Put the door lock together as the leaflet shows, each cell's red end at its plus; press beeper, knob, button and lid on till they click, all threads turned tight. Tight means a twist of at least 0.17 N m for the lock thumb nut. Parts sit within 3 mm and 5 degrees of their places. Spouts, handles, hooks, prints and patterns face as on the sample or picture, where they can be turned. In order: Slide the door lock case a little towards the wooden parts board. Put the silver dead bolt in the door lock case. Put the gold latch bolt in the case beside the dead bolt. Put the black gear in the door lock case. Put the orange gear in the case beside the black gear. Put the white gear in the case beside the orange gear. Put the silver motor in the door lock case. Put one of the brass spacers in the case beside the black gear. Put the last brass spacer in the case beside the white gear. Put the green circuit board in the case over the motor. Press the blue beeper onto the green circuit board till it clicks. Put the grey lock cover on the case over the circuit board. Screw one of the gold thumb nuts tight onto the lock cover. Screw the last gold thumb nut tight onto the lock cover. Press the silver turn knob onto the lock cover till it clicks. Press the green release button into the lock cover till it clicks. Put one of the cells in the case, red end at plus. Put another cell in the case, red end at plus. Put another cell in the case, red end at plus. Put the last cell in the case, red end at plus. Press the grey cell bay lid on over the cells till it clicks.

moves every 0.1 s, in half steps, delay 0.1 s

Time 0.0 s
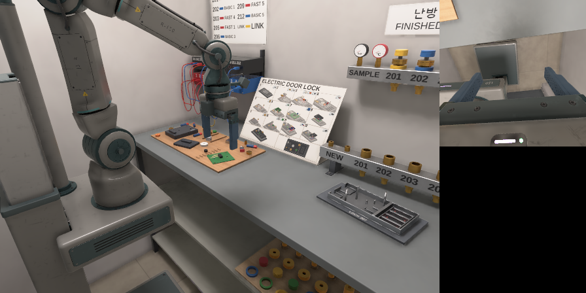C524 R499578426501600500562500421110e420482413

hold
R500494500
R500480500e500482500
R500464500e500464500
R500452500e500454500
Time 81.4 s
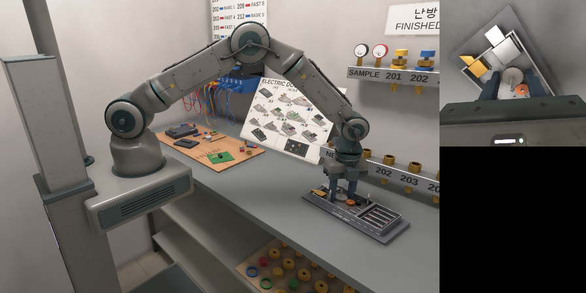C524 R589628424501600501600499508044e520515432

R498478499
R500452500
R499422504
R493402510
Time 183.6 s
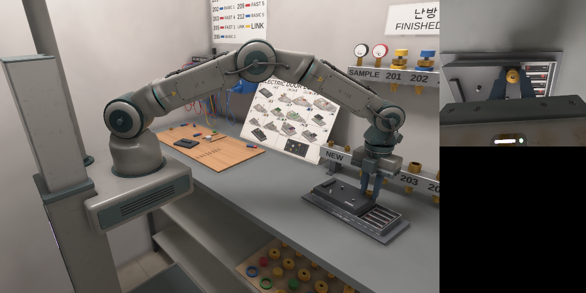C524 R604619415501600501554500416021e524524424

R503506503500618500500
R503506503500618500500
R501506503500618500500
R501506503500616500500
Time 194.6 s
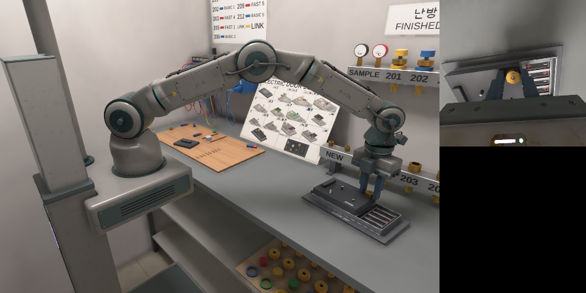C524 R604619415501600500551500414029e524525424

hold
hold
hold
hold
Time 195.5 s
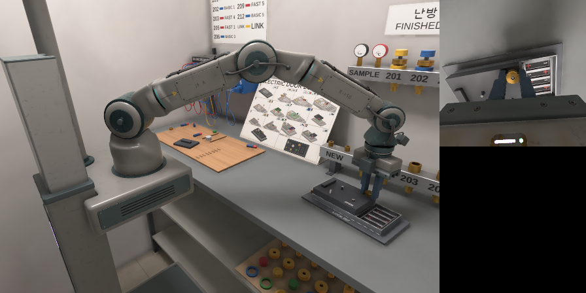C524 R604619415501600500533500406022e524525426

R499504502500616500500
R500500500500490500500
hold
hold
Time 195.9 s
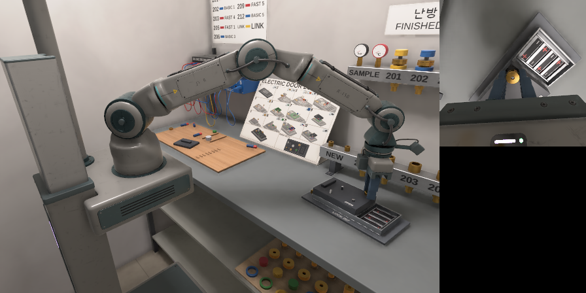C524 R604619415501600500504500400021e524525427

hold
hold
R500500500500498500516
hold
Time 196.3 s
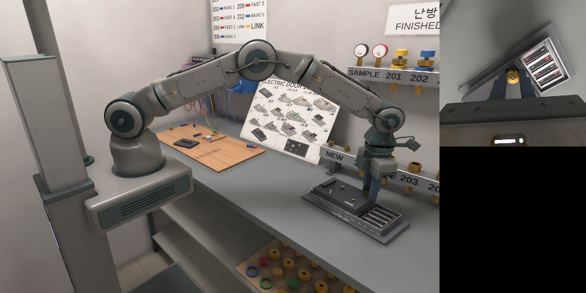C524 R604619415501600500507500400021e524525427

hold
hold
R500498500
R499482502
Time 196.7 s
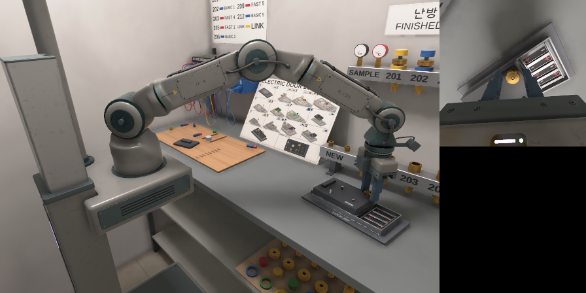C524 R604619415501600501507500400037e524525427

R494462506500498500500
R469456530500490500500
R441464559500480500500
R425472577500476500500
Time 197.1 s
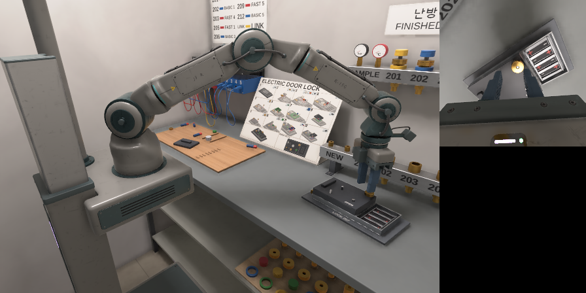C524 R601613419501600501512501401037e522519428

R419480581500474500500
R418488579499472502500
R418492581499472502500
R419492583500474500500
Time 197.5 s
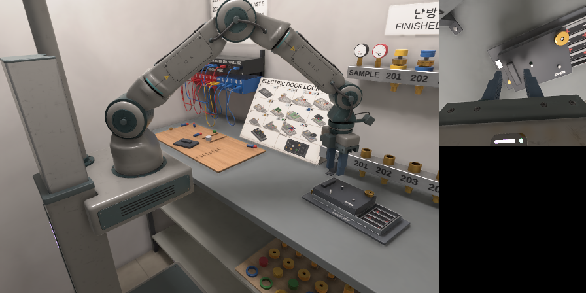C524 R584609436501600500531500405037e512502436

R419494581500474500500
R418494579499472502500
R419496581499472502500
R419496581502474501500
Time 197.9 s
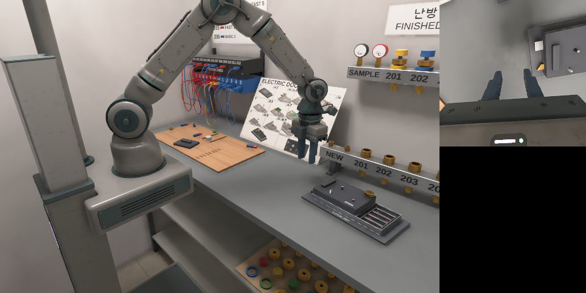C524 R565608456501600500552499414037e500489445

R419498581502474501500
R419498581499474502500
R419500581499474502500
R419500581500472500500
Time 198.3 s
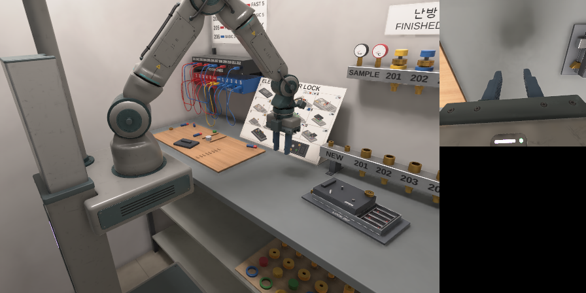C524 R548607473500600500567500426037e492483452

R420498579500472500500
R420500579500474500500
R419500581499474502500
R419502581499472502500
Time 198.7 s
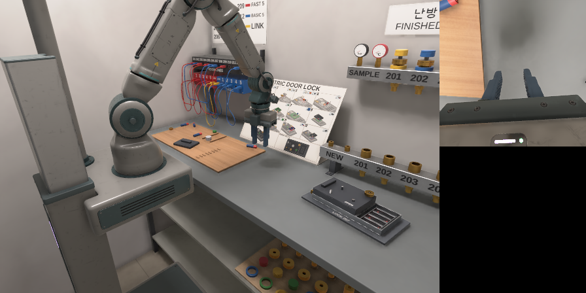C524 R531607490501600500580500441037e484480459

R419502581502472501500
R420502579502474501500
R420502579500474500500
R419504581500472500500
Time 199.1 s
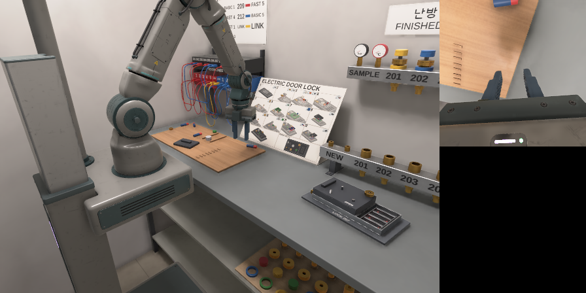C524 R514608508500600500591500458037e478479467

R419504581500472500500
R421504582500474500500
R421504582500474500500
R420504579501474503500
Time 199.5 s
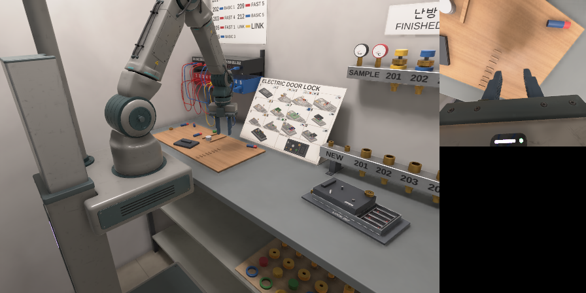C524 R499609523501600500597499474037e474480474

R420504579501472503500
R422506580500472500500
R421506584500472500500
R419508581500474500500
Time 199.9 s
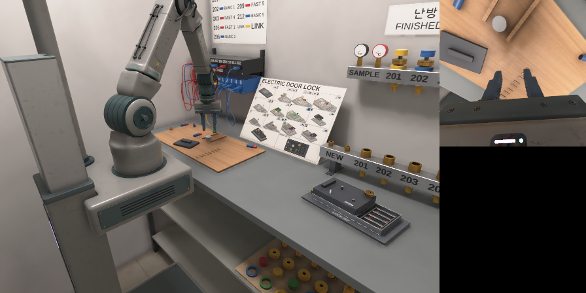C524 R482610540500600500600500494037e469483483

R422508580502474501500
R419508581502474501500
R419508581500472500500
R419510581500472500500
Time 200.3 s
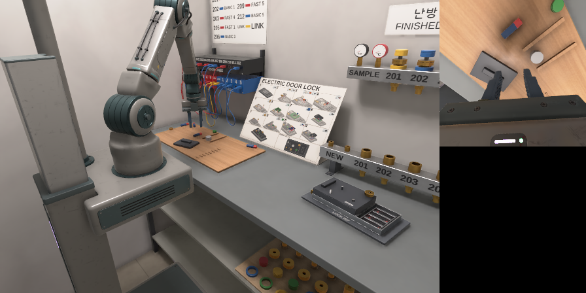C524 R463612559500600500599500516037e462490497

R421510582502474501500
R422512580502474501500
R422514580500474500500
R419516581500474500500
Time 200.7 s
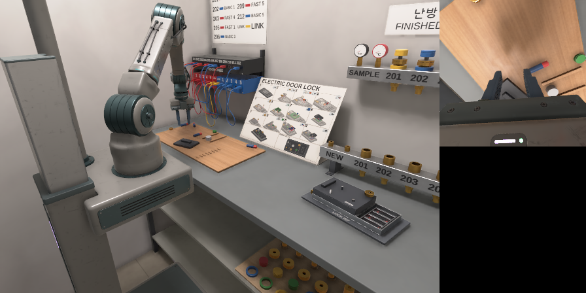C524 R447614577500600500594500535037e456500508

R419518581502472501500
R423522576502474501500
R429526572503476499500
R446530556501482498500
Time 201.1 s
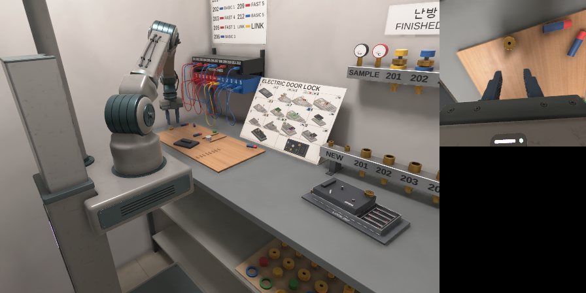C524 R431619593500600500586500552037e448514519

R466528535500488500500
R486518517
hold
R500500500502500501500
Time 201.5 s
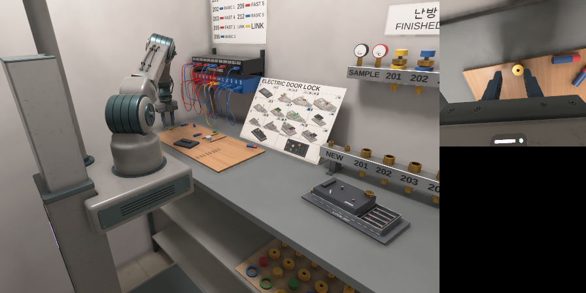C524 R426623598500600500583500556037e444521523

hold
hold
R509510505500502500500
R515522511
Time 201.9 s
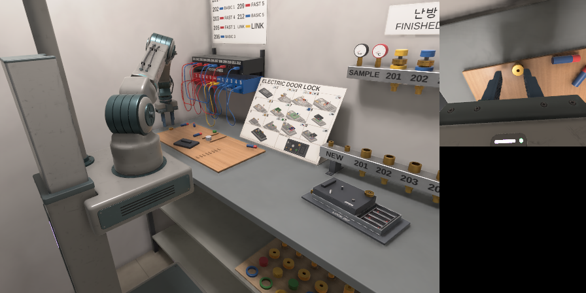C524 R426623598500600501583500556037e445521523

R514530509500502500500
R505528504
R500516500
hold
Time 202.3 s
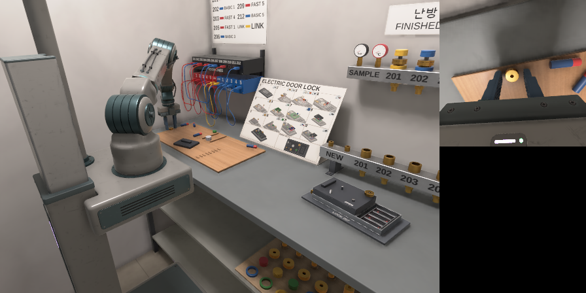C524 R428628600500600501583500555037e445525524

hold
hold
hold
R500500500500500500477
hold
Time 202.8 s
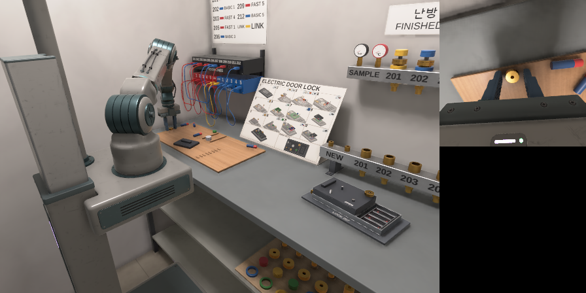C524 R428629599500600501583500555022e445526525

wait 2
R501496498
R507482492500500500490
R517466480
R538458453500498500500
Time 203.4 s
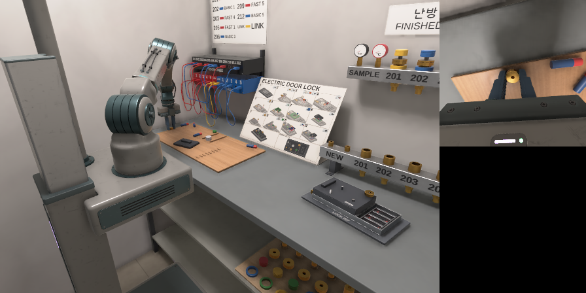C524 R428628599500600501583500555022e446524524

R560460429500496500500
R573468416500494500500
R574474412500494500500
R574480412498494499500
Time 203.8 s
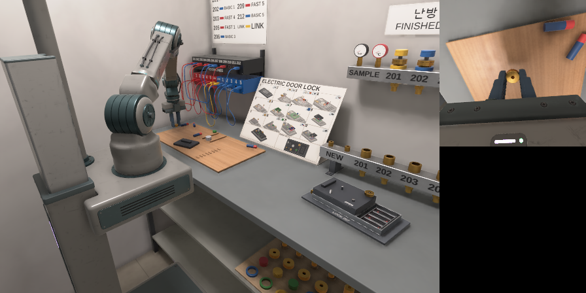C524 R441619584500600502582499558022e456505512

R574482412498494499500
R574484412500494500500
R574486412500494500500
R574488412498494499500
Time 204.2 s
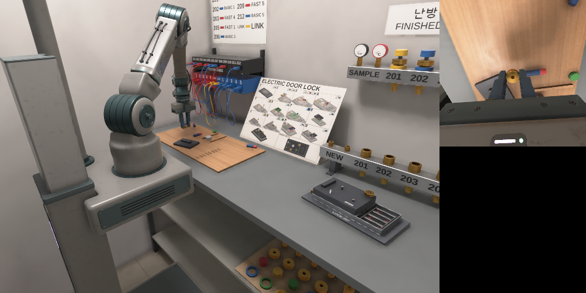C524 R455616568500600502579499561022e463497503

R574488412498494499500
R574488412498494499500
R574490412500494500500
R576492413500494500500
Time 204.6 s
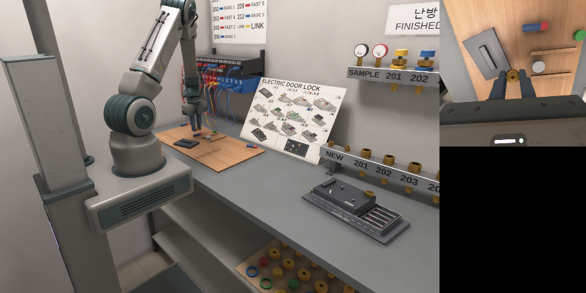C524 R470613549500600501577499564022e470488490

R576492413498494499500
R574492412497494501500
R572492412499494502500
R574492412500494500500
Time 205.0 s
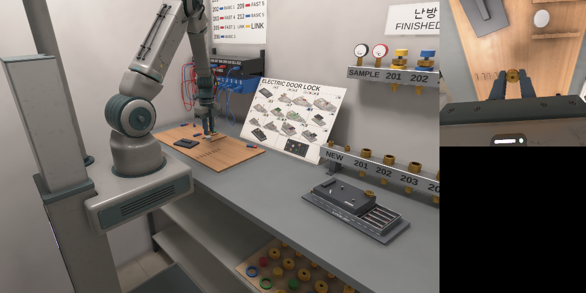C524 R488612528500600501573500568022e478482473

R574494412500494500500
R574494414500494500500
R574496414498494499500
R575496415498494499500
